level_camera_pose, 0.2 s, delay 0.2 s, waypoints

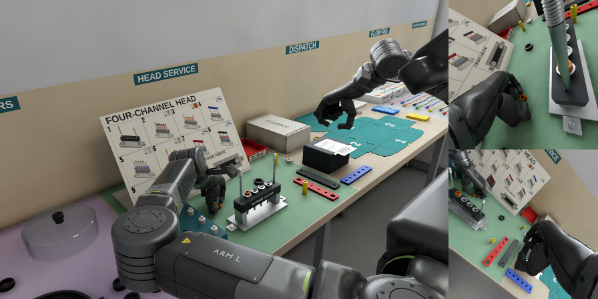R 288 338 828, 0 100 0, -77 0 64, 12, tips 17 28 107, 18 66 108, 6 43 74, -10 41 66, -22 39 59. L -37 540 757, 8 100 -3, -31 0 -95, 11, tips 17 -28 106, 18 -66 108, 6 -43 74, -10 -40 66, -21 -39 59. Base. Camera 1390, -2 43 90, 100 4 0
R572585457500600500423500564012t500500500i500500500m500500500r500500500l500500500 L491635439508600497469500405011t500500500i500500500m500500500r500500500l500500500 B500500500

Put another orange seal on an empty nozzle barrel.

R572585457499600500423499564012i500499500r500500499 L491636439508600497469500405005t501496500i501505500
